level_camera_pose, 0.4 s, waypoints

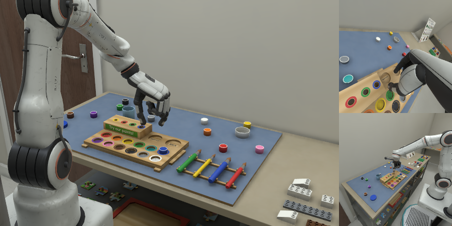R -58 573 1224, -5 100 -1, 100 5 0, 24, tips 22 35 177, 22 99 178, 9 63 104, -14 57 94, -30 54 83. Base. Camera 677, 0 41 91, 100 -1 0
R485643556495600499600505500024t500500500i500500500m500500500r500500500l500500500 B500500500

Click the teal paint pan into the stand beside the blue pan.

R473645582498600500598501482024t500501500i500499500m500499502l500501501
